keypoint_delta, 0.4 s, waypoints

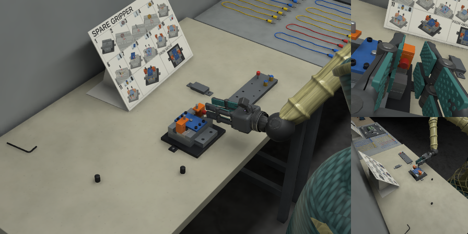R 126 1064 1361, -79 17 59, 60 0 80, 24. Base. Camera 1164, 0 63 78, 100 0 0

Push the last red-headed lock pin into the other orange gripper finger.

R506454530493527468484530474 B500500500
